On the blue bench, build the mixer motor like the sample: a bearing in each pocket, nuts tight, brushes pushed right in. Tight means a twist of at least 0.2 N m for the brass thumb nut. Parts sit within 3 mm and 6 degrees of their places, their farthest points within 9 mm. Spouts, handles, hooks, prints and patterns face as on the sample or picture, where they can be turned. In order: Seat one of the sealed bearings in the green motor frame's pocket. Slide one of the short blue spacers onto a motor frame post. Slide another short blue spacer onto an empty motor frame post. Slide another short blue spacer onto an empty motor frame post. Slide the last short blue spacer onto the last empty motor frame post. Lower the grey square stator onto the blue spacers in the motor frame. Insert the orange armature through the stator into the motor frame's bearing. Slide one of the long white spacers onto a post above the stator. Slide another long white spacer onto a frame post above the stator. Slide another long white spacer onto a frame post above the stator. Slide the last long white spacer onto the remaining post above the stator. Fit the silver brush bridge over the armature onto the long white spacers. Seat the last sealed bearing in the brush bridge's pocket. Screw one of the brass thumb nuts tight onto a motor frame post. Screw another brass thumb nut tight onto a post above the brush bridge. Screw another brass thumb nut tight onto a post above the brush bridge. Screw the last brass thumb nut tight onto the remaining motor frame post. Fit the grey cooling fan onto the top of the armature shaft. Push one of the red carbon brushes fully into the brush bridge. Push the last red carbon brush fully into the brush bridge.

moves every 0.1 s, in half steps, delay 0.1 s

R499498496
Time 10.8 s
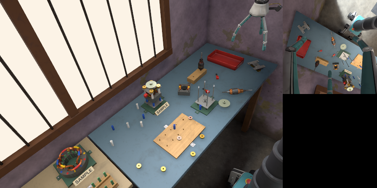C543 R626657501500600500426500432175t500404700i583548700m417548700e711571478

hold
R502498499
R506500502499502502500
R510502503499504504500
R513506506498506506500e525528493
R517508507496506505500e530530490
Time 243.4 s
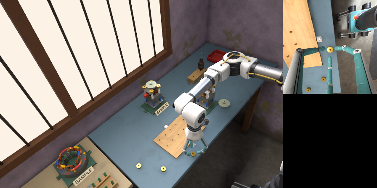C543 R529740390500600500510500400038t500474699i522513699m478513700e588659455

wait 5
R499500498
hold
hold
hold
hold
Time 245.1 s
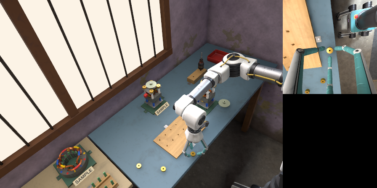C543 R529744390500600500510500400038t500474699i522513699m478513700e588661455

R501508498500498500500
hold
hold
hold
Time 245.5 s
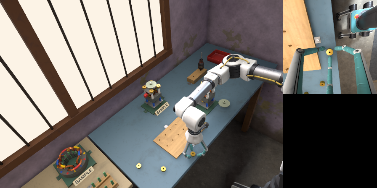C543 R529746390500600500510500401038t500474699i522513699m478513700e589662455

R499500496t500505500i496498500m504497500
Rt500510500
Rt500504500i496498500m504497500
R501500498t500504500i496498500m505498500
Ri496498500m504498500
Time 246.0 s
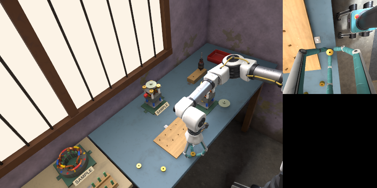C543 R529747390500600500510500401027t500482699i518511699m482510699e588662455

R501496498t500501500i500499500m501500500
R501480498t500504499i495497498m506496498
R501462502500498500500t500507498i491495497m510494497
R510442522500486500500t500505498i493496497m507496497
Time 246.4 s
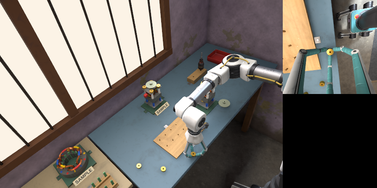C543 R529746390500600500510500401023t500483699i516509699m485509699e589662455

R523430549501468498500t500506498i492495497m508496497
R540424585501448498500t500507498i490494497m510495497
R549426608500432500500i489494496m511495496
R557430625500422500500
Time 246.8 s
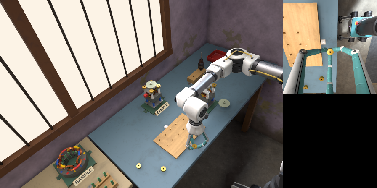C543 R532735397500600500526500403020t500484699i515509699m486508699e595655461

R558430628500418500500t500508498i489493496m511494496
R558432628501418498500t500509497i487492495m513493495
R558432628501418498500t500511496i485491494m515493494
R558432628501418498500i484491494m515492494
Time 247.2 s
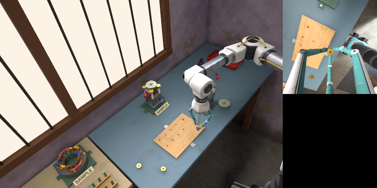C543 R543723420500600500567500426019t500485699i515508699m486508699e615649472

R558430630502418499500e613468527
R558432628502418501500e609470520
R555432625502420501500
R552444613501426498500
